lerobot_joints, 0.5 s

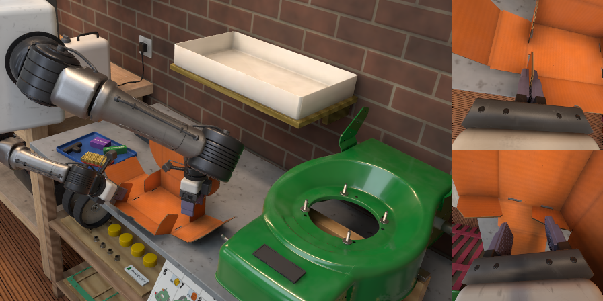R joints 63 36 -107 97 65 -64 -57, 429 -172 81, -6 -1 -100, 80 60 -5, 60. L joints -13 8 -56 102 -57 -73 79, 282 22 49, 76 19 -62, 24 -97 1, 2. Torso joints 512. Base. Camera -203 -1199 960, 51 71 -49, 83 -55 8
{"right_j1.pos": 63.2, "right_j2.pos": 35.8, "right_j3.pos": -106.8, "right_j4.pos": 96.8, "right_j5.pos": 64.8, "right_j6.pos": -63.9, "right_j7.pos": -57.0, "right_grip.pos": 64, "left_j1.pos": -13.2, "left_j2.pos": 7.8, "left_j3.pos": -55.5, "left_j4.pos": 101.5, "left_j5.pos": -56.8, "left_j6.pos": -72.8, "left_j7.pos": 79.5, "left_grip.pos": 2, "t1.pos": 512.1, "forward.pos": 0.0, "left.pos": 0.0, "turn_left.pos": 0.0}

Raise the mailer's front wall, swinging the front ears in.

{"right_j1.pos": 63.0, "right_j2.pos": 35.4, "right_j3.pos": -106.9, "right_j4.pos": 96.2, "right_j5.pos": 65.3, "right_j6.pos": -64.1, "right_j7.pos": -57.3, "right_grip.pos": 64, "left_j1.pos": -7.7, "left_j2.pos": 3.3, "left_j3.pos": -42.7, "left_j4.pos": 107.2, "left_j5.pos": -19.0, "left_j6.pos": -88.3, "left_j7.pos": 55.2, "left_grip.pos": 0, "t1.pos": 511.7, "forward.pos": -0.1, "left.pos": -0.1, "turn_left.pos": 0.0}
